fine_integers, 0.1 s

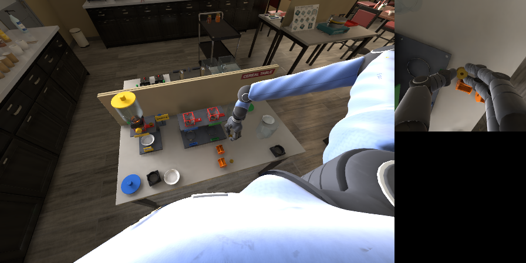R 555 -389 125, 1 0 -100, -95 -31 -1, 14, tips 0 -18 176, 15 19 178, -15 18 177. Base. Head -15 56. Camera 124 -27 934, 54 -14 -83, -26 -97 0
55501,-38903,12455,-25364,18371,-88,1407,0,-1817,17565,1517,1863,17758,-1517,1818,17735,0,0,0,-2605,9767

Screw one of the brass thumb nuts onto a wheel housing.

58288,-39714,17354,-25417,18402,-51,10,0,55,16700,1517,262,17165,-1517,243,17153,0,1,-3,-2603,9766
